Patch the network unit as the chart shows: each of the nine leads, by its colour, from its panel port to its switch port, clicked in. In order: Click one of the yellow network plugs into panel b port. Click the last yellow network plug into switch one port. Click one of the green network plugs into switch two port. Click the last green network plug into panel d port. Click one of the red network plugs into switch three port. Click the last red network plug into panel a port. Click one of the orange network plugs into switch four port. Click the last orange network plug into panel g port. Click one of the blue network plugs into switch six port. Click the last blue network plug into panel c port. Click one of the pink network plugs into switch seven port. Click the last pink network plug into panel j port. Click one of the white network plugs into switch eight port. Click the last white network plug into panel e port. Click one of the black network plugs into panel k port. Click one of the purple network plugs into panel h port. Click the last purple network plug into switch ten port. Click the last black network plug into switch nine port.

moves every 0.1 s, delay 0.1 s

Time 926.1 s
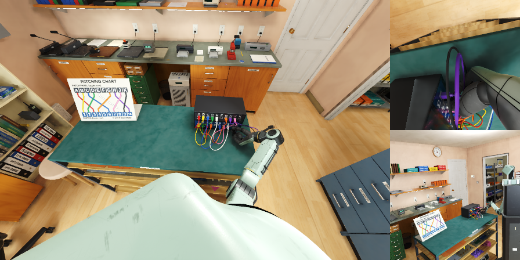C552 R565673387436507576487597480000t517545648i521570651m508554576r487552567e547650282 E559552

R500499503
hold
hold
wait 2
R500499503
hold
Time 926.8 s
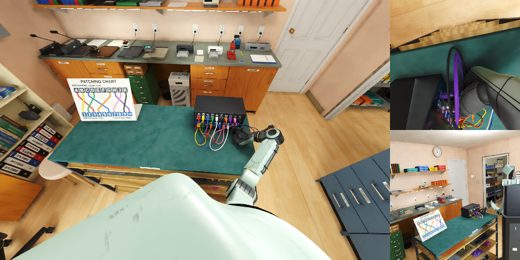C552 R565673387436508576487597479000t517545648i521570651m508554576r487552567e547650282 E559552

R500499504
R501499504501498500500
R501499504500496500500
R500499504500499500500
R499498504501503499500
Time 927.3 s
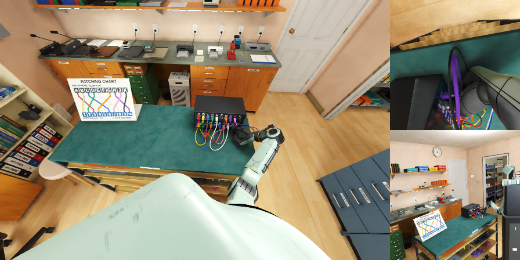C552 R565673388433507574487597479000t516545648i521570651m508554576r487552567e548648284 E559552

R497498503501505499500
R497498502501505500500
R499498502501501500500
R501498503501497500500
hold
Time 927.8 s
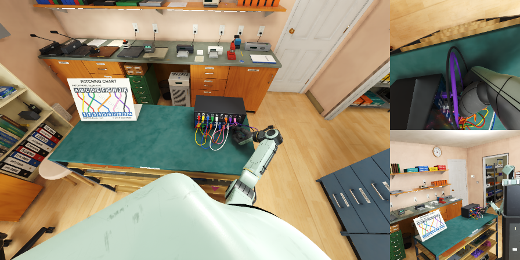C552 R565673388438508578487597480000t517545648i521570651m508554576r487552567e546650282 E559552

hold
hold
hold
R500499503
hold
